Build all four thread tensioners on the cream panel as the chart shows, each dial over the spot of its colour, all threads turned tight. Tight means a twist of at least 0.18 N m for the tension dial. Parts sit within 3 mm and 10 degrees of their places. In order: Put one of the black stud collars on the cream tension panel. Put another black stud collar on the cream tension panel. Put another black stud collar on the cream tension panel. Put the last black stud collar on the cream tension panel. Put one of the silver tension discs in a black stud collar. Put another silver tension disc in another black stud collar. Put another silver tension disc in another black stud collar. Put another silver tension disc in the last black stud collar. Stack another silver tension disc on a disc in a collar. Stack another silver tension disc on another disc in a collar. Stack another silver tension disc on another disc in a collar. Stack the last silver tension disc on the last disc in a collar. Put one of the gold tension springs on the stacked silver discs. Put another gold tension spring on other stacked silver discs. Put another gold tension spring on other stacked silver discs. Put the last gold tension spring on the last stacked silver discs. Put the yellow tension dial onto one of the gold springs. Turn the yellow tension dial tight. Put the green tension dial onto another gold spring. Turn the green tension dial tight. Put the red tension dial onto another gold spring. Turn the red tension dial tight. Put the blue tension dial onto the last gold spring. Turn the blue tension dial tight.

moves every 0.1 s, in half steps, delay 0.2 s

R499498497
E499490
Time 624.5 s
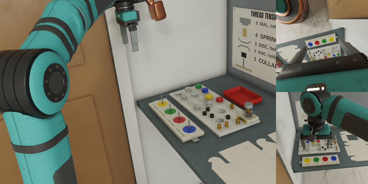C526 R486571489500600500467500594110

E497468
E496442
E495429
E495438
hold
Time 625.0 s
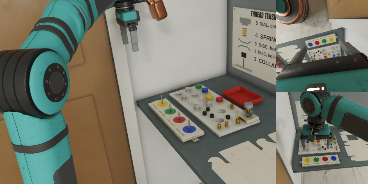C526 R485572489500600500467500594110

hold
hold
hold
hold
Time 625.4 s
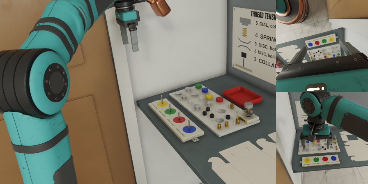C526 R485572489500600500467500594110

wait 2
E501508
E504530
E507563
E510598
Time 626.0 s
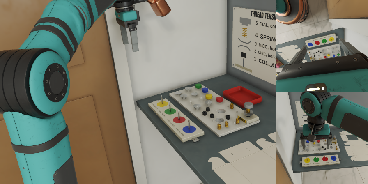C526 R485572489500600500467500594110

E513626
E515640
E515639
E513623
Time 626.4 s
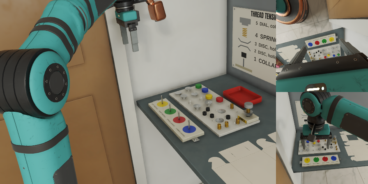C526 R485572489500600500467500594110

E509592
E506555
hold
hold
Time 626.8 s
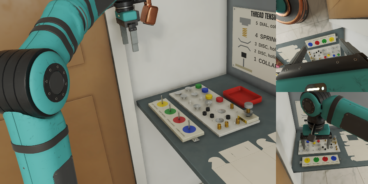C526 R485572489500600500467500594110

hold
hold
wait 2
R520506498500498500460
R547518499500494500460
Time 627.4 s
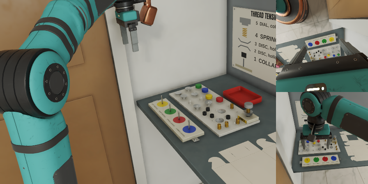C526 R485572489500600500467500594110

R582536503500492500460
R609548505501488498460
R624556506503488499460
R631558506501486498477
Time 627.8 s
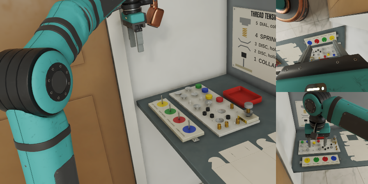C526 R496576490500600500463500593049

R634560506500486500500
R635560505500486500500
R636560506501486498500
R635558506501486498500
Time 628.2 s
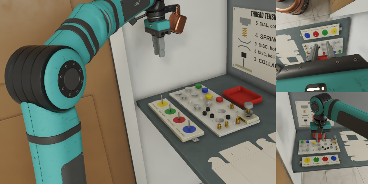C526 R514585491500600500457500590026

R634558505501486498500
R632560507501486498500
R628558505501486498500
R620554505501486498500
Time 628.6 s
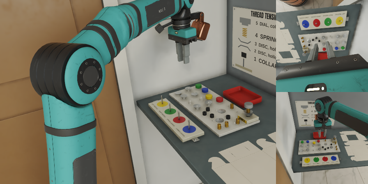C526 R536595492499600500450500587026

R599544502
R577532502500492500500
R552522501
R534512499500496500500
